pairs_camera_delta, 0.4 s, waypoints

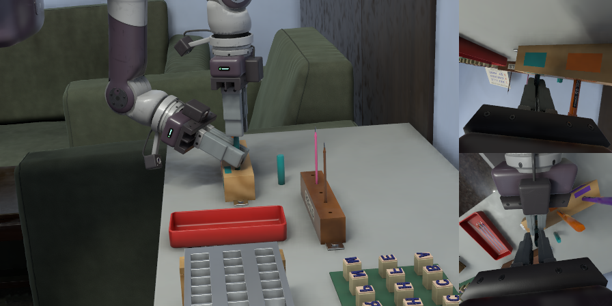R 12 -43 1256, 6 95 31, 28 -31 91, 15. L 13 4 1275, 84 48 -23, 41 -31 86, 9. Base. Camera 466, -6 -95 -31

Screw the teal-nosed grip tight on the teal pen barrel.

R: position x=-2 y=-1 z=+4 rotation rx=-0.2 ry=+0.1 rz=+0.0 grip=-1 | L: position x=+0 y=+0 z=+0 rotation rx=-0.6 ry=+0.0 rz=-0.3 grip=-9 | base forward=+0 left=+0 turn_left=+0.0
